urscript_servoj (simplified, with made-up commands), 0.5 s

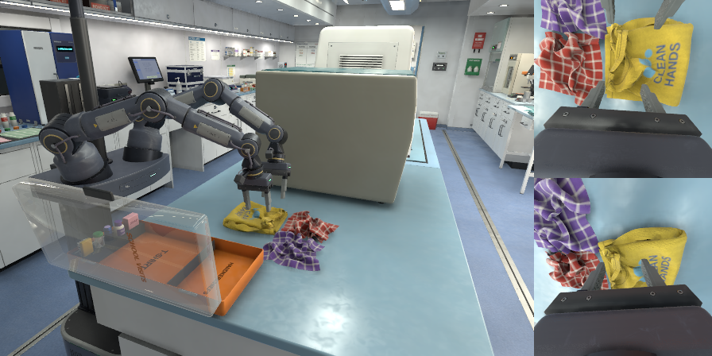R joints -22 79 -16 41 2 60 107, 663 14 92, 9 12 -99, -100 1 -9, 65. L joints 0 69 -3 49 4 58 -95, 673 131 92, 8 -34 -94, -100 0 -9, 65. Torso joints 597. Base. Camera 1077 -946 579, -35 87 -34, 93 38 2
right: servoj([-0.3791, 1.3714, -0.2785, 0.7070, 0.0355, 1.0543, 1.8641])
right: rq_move(104)
left: servoj([-0.0020, 1.2001, -0.0607, 0.8498, 0.0658, 1.0091, -1.6501])
left: rq_move(104)
set_torso([0.597])
set_base([0.000, 0.000, 0.0000])

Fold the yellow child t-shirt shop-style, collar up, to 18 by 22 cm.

right: servoj([-0.3736, 1.3799, -0.2724, 0.6773, 0.0425, 1.1131, 1.8655])
left: servoj([-0.0053, 1.2053, -0.0650, 0.8307, 0.0649, 1.0594, -1.6343])
